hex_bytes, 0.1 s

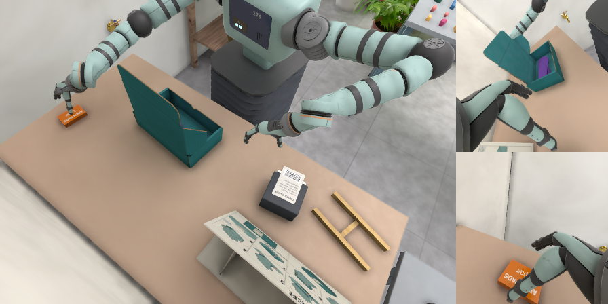R -556 766 640, -33 88 -34, -72 0 70, 81, tips 13 -11 103, 18 88 105, 4 90 105. L 148 653 431, 0 100 0, 98 0 -19, 81, tips 13 11 103, 18 -89 104, 4 -90 105. Base. Camera 1645, 5 86 51, 100 -6 0

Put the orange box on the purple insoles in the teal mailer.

7728018ED8008008000BF8008208068007DD8048007E18008008067FF800800800000800800800800800800800800800800800800
